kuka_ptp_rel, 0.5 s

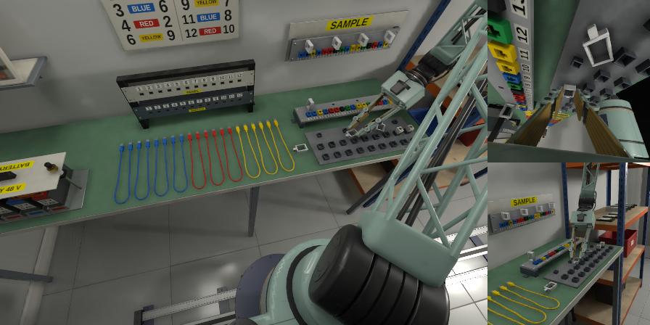R joints 48 58 90 20 75 15, 551 -408 888, -17 69 -71, -97 -24 0, 31. Torso joints 163. Base. Camera 48 195 1579, 53 -12 -84, -22 -98 0

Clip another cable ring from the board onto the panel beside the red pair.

PTP_REL {A1 -2.57, A2 -7.76, A3 5.85, A4 -1.95, A5 -8.62, A6 4.62}
GRIP(22.8)
